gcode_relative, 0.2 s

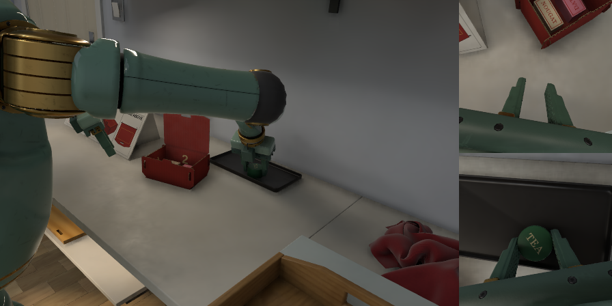R 644 -333 24, 42 1 -91, 3 -100 0, 46. L 416 -9 94, 32 -27 -91, -68 -74 -1, 30. Base. Camera -258 -651 478, 84 37 -39, 43 -90 6

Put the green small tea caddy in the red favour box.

T1 G91 G1 X-0.1 Y0.0 Z0.2 A0.0 B0.0 C0.0 S6.1
